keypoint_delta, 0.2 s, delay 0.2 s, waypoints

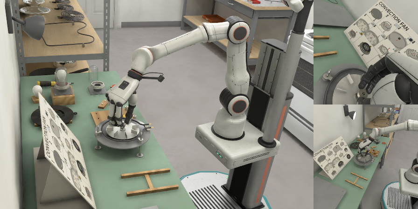R -79 800 1276, 1 100 0, -66 0 -75, 17, tips 21 47 176, 34 86 178, 9 86 178, -14 61 80, -31 59 72. Base. Camera 919, 4 48 88, 100 -8 0

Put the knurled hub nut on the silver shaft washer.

R500506500492500490510500511t501511497i499495499m500494498r500500500l501499501 B500500500
